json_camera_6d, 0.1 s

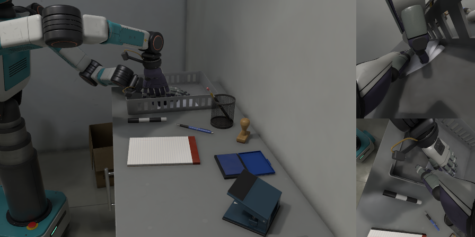R -99 -49 1230, -5 99 -16, 18 17 97, 26, tips 56 104 74, 27 140 92, 5 151 96, -17 141 93, -40 120 81. L -47 -36 1404, 37 81 45, -93 35 12, 26, tips 56 -104 74, 27 -141 91, 4 -150 97, -18 -141 93, -39 -121 80. Camera 1349, 1 -88 -47
{"right": {"position": [-0.099, -0.049, 1.230], "rotation": [-0.983, -0.016, 0.185, 0.180, 0.168, 0.969], "gripper": 0.026, "thumb": [0.056, 0.104, 0.074], "index": [0.027, 0.140, 0.092], "middle": [0.005, 0.151, 0.096], "ring": [-0.017, 0.141, 0.093], "little": [-0.040, 0.120, 0.081]}, "left": {"position": [-0.047, -0.036, 1.404], "rotation": [0.061, 0.466, -0.883, -0.929, 0.350, 0.120], "gripper": 0.026, "thumb": [0.056, -0.104, 0.074], "index": [0.027, -0.141, 0.091], "middle": [0.004, -0.150, 0.097], "ring": [-0.018, -0.141, 0.093], "little": [-0.039, -0.121, 0.080]}}

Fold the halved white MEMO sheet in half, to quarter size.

{"right": {"position": [-0.099, -0.048, 1.230], "rotation": [-0.983, -0.016, 0.184, 0.179, 0.172, 0.969], "gripper": 0.026, "thumb": [0.056, 0.104, 0.074], "index": [0.026, 0.140, 0.092], "middle": [0.005, 0.150, 0.097], "ring": [-0.018, 0.141, 0.093], "little": [-0.040, 0.119, 0.082]}, "left": {"position": [-0.047, -0.036, 1.404], "rotation": [0.061, 0.465, -0.883, -0.930, 0.348, 0.118], "gripper": 0.026, "thumb": [0.056, -0.104, 0.074], "index": [0.027, -0.141, 0.091], "middle": [0.004, -0.149, 0.098], "ring": [-0.017, -0.141, 0.094], "little": [-0.039, -0.121, 0.080]}}
